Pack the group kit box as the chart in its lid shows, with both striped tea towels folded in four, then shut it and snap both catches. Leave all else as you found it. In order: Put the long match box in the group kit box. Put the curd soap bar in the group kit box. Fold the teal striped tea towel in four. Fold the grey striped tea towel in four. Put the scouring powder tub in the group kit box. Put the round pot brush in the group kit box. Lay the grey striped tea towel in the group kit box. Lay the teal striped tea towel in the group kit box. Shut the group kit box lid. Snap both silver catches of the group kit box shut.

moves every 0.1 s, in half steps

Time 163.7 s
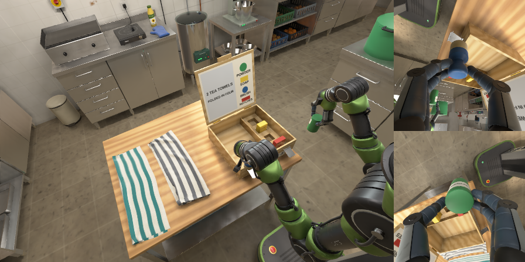C550 R623675406500600500517500401042t500469645i512530646m488528646e664681342 L537675357526591531424500565027t500522645i512479646m488477647e576682278

hold
R492498506
R477498516500502500500
R450500536500504500500
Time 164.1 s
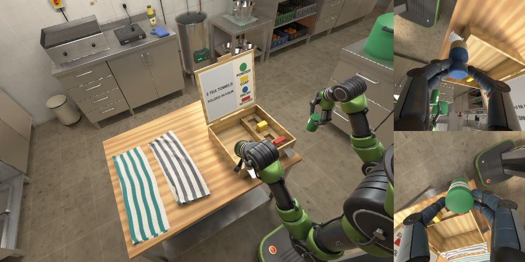C550 R621675408500600500516500401042t500469645i512530646m488528646e663681343 L537675357526591531424499565027t500522645i512479646m488477647e576682278

R430502551500508500500
R406502567502510501500
R391502578501510502500
R383502584501510502500
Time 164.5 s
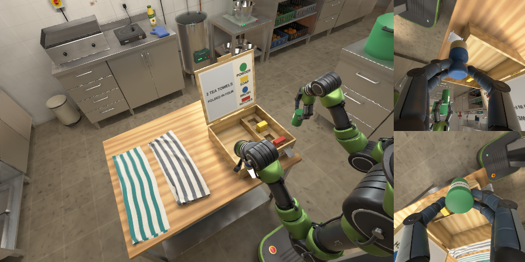C550 R605676420500600500511500401042t500469645i512530646m488528646e653678353 L537675357526591531424499565027t500522645i512479646m488477647e576683278

R380504587501510502500
R380508587501512502500
R380510587501512502500
R382514588501512502500
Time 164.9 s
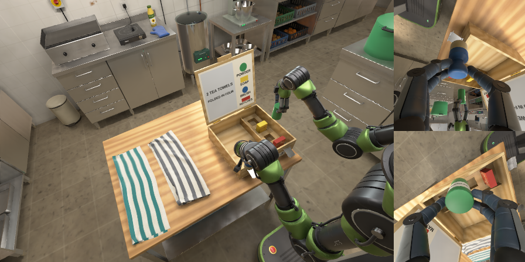C550 R584678435500600499504499400042t500469645i512530646m488528646e639669365 L537675357526591531424499565027t500522645i512479646m488477647e576683278

R385516586504510501500
R395524579504510501500
R409534566503508503500
R432550550501506502500
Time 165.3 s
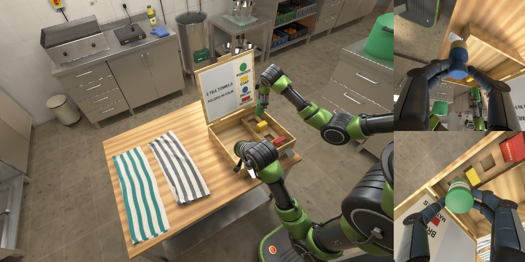C550 R566683448500600500498500400042t500469645i512530646m488528646e627658374 L537675357526591531424499565027t500522645i512479646m488477647e576683278

R453562533501504502500
R477570516
R492572506
R500566500
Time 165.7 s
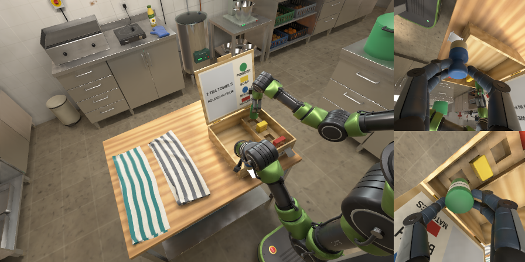C550 R561695451500600500497500400042t500469645i512530646m488528646e624654376 L537675357526591531424499565027t500522645i512479646m488477647e576683278

R502556499
R502542499
R502528499
R502514499
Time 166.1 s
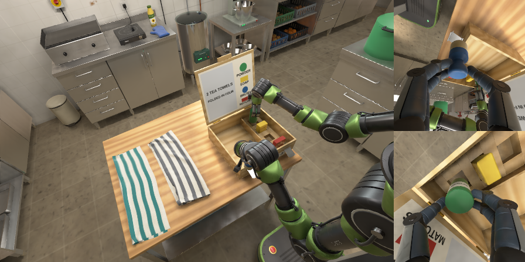C550 R561703452499600501497501400042t500469645i512530646m488528646e625655375 L537675357526591531424500565027t500522645i512479646m488477647e576683278

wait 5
R502496499
hold
R504496499
hold
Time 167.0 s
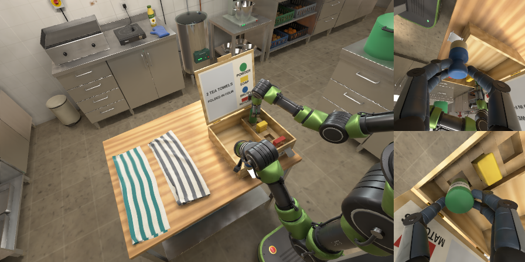C550 R561703452499600501497501400042t500469645i512530646m488528646e625656375 L537675357526591531424500565027t500522645i512479646m488477647e576683278

hold
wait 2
R502498499
R502500499
R504504499501502498500
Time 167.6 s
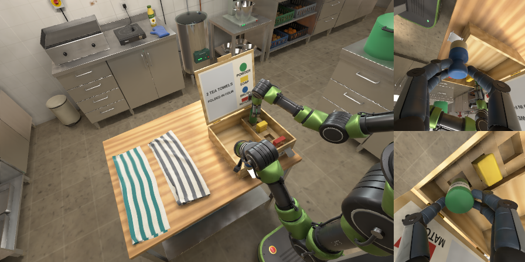C550 R562703452499600501497501400042t500469645i512530646m488528646e625656375 L537675357526591531424500565027t500522645i512479646m488477647e576683278

R506508500
R504510499
R504510499
R503510497
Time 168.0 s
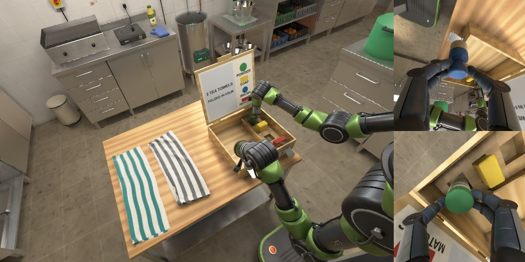C550 R562706452500600501496501400042t500469645i512530646m488528646e625656375 L537675357526591531424500565027t500522645i512479646m488477647e576683278

R502510499
R502512499
R502512499
R502510499
